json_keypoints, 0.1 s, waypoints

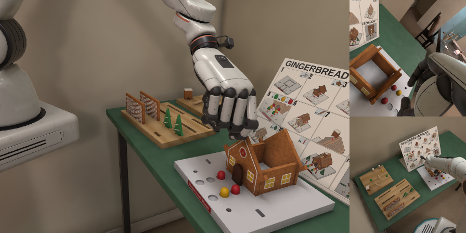R 335 -435 917, -12 1 -99, -34 -94 3, 16, tips 24 40 155, 24 93 157, 9 61 105, -14 57 94, -30 56 84. Base. Camera -171 -673 1181, 74 55 -37, 61 -80 3
{"arm": {"points": [349.1, -435.6, 1035.8, 341.0, -417.9, 916.1, 329.0, -451.4, 917.2], "thumb": [23.8, 40.4, 154.9], "index": [24.3, 93.1, 157.0], "middle": [9.1, 61.3, 105.1], "ring": [-14.2, 56.9, 93.6], "little": [-30.1, 55.7, 84.4]}, "base": [0.0, 0.0, 0.000]}

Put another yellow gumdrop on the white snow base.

{"arm": {"points": [412.1, -397.2, 1050.5, 403.5, -377.3, 931.2, 391.9, -411.4, 931.7], "index": [24.4, 92.5, 156.9], "middle": [9.1, 61.4, 105.7], "ring": [-14.3, 56.9, 93.8], "little": [-30.4, 55.7, 83.6]}, "base": [0.2, 0.0, 0.000]}
